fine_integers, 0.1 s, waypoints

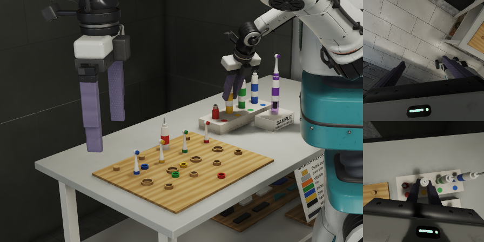R 358 -625 102, 27 -33 -91, -77 -63 0, 24. L 471 422 392, 0 0 -100, 0 -100 0, 128. Base. Camera 178 1340 769, 16 -92 -36, -99 -17 -2
35793,-62479,10239,26170,-12414,5804,2417,47054,42174,39196,31415,15,4,12800,0,0,0

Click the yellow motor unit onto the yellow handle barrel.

35845,-62504,9217,26174,-12421,5789,33,47035,42171,39183,31415,15,3,12800,-5,-11,-1
